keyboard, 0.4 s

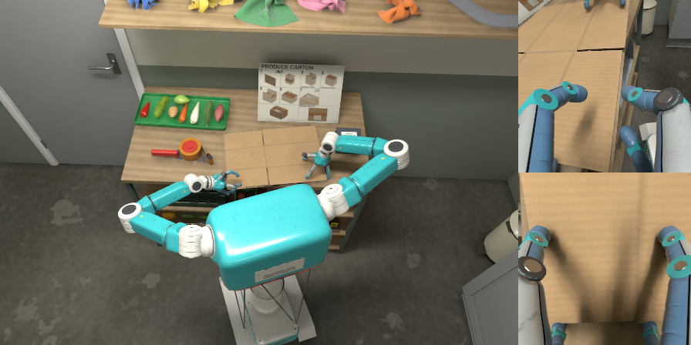R 274 1620 1062, -18 98 0, 64 11 76, 126, tips 0 -73 123, 73 0 123, 0 73 124, -73 0 123. L -107 1591 964, 82 48 31, 54 -49 -68, 103, tips 0 32 123, 32 0 123, 0 -85 114, -32 0 123. Base. Camera 1642, 0 84 54, 100 0 0

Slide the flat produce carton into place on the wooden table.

R> d11 r3 w2 middle 0 4 -2 ring -2 0 0 L> a10 r2 s1 x1
